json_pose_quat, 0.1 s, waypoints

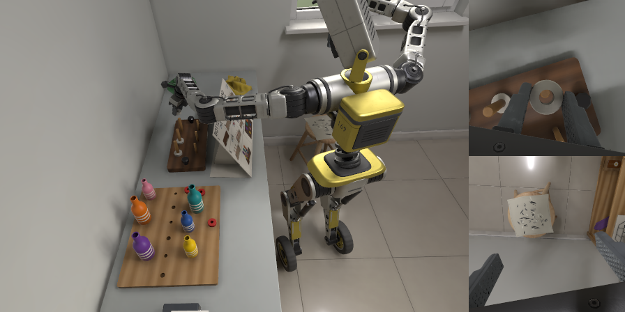R 499 -239 362, 0 0 -100, 0 100 0, 110. L 497 609 166, 29 29 -91, 71 -71 0, 37. Base. Camera -667 603 1003, 67 -15 -73, -27 -96 -5
{"right": {"position": [0.499, -0.239, 0.362], "rotation": [0.000, 0.000, 1.000, 0.000], "gripper": 0.110}, "left": {"position": [0.497, 0.609, 0.166], "rotation": [0.080, -0.904, -0.374, -0.191], "gripper": 0.037}, "base": [0.000, 0.000, 0.000]}

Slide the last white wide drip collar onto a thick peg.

{"right": {"position": [0.498, -0.240, 0.362]}, "left": {"position": [0.500, 0.609, 0.138], "rotation": [0.080, -0.904, -0.373, -0.193], "gripper": 0.027}}
